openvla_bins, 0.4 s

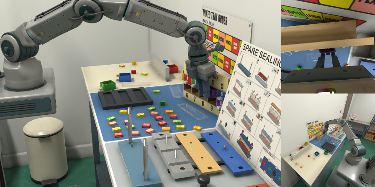R 224 -1 1316, 21 88 43, 47 30 -83, 22. Base. Camera 558, -3 -93 -36

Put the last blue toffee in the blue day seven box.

133 127 131 128 128 127 50 128 128 128
